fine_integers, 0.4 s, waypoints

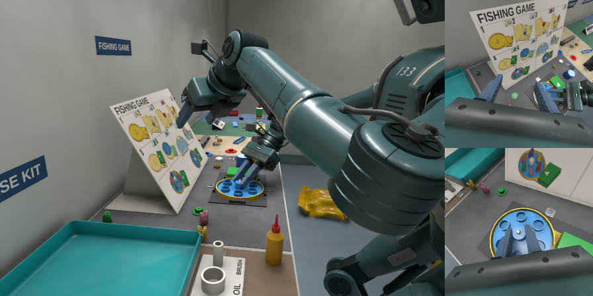R 479 50 36, 42 61 -67, 83 -56 0, 25. L 532 225 242, 63 -38 -67, -52 -85 -1, 66. Base. Camera 253 785 374, 34 -89 -30, -93 -36 1
47882,5022,3554,-22692,-11972,-10131,2507,53160,22466,24220,25918,-7392,11457,6620,0,0,0

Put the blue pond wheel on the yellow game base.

47879,5010,3546,-22636,-12046,-10125,3507,53150,22475,24279,25917,-7393,11462,6620,-1,-8,-1
